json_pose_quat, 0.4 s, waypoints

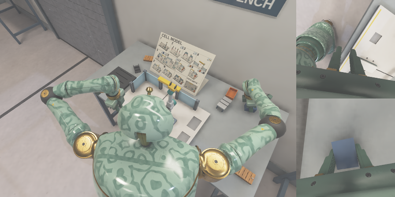R 573 -567 0, -2 -38 -93, -99 12 -3, 44. L 363 215 156, 0 0 -100, 96 -26 0, 20. Base. Camera -63 -77 909, 55 16 -82, 18 -98 -7
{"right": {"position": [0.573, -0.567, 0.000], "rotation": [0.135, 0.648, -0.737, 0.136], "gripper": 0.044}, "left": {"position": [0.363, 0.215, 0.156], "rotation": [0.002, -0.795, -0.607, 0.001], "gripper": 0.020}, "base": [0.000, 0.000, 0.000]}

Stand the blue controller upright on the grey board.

{"right": {"position": [0.573, -0.567, 0.032], "gripper": 0.032}, "base": [0.000, 0.000, 0.001]}
